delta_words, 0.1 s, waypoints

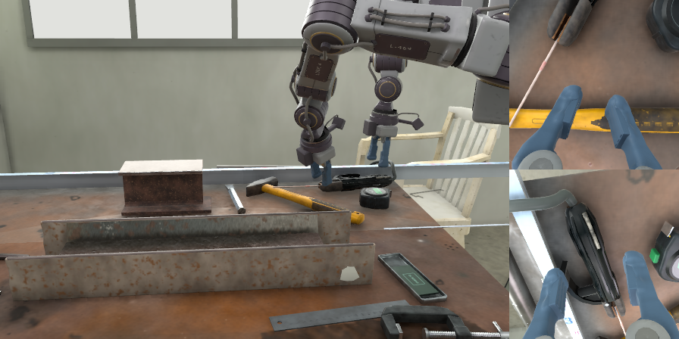R 315 341 1155, -7 100 -1, 20 0 -98, 51. L 156 349 1038, 21 91 35, 51 20 -83, 23. Base. Camera 423, 0 31 95, 100 0 0

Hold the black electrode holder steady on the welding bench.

R down 20 tipaway 0 close 6 L right 2 near 2 tipaway 0 B500500500
